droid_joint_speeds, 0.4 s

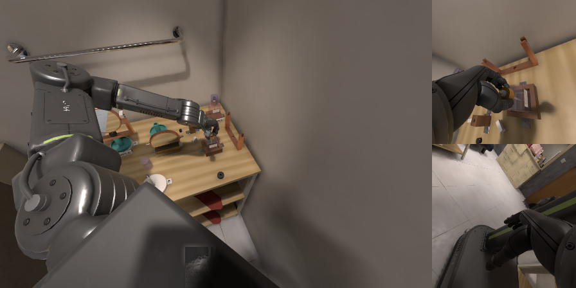R joints -35 42 -32 96 -126 68 36, -7 -240 553, -3 13 -99, -93 35 7, 81, tips 13 -10 103, 18 89 104, 3 90 105, -11 90 102, -24 88 86. L joints 107 74 -134 119 44 -41 63, 468 320 855, -2 1 -100, -100 7 2, 22, tips 13 -24 104, 20 -57 105, 5 -59 105, -8 -34 49, -18 -34 44. Torso joints 698. Base. Head 35 51. Camera 112 44 1362, 51 36 -78, 57 -82 0

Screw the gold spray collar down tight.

[0.00, 0.00, 0.00, 0.01, 0.00, 0.00, 0.01, 0.00, 0.000, 0.000, 0.000, 0.000, 0.000, 0.000, 0.000, 0.000, 0.000, 0.000, 0.000, 0.000, 0.000, 0.000, 0.000, -0.36, 0.01, 0.46, -0.51, 2.36, 0.15, -3.44, 0.91, 0.000, 0.000, 0.000, 0.000, 0.000, 0.000, 0.000, 0.000, 0.000, 0.000, -0.003, -0.003, 0.000, 0.000, 0.000, -0.002, 0.000, 0.000, 0.000, 0.00, 0.00]
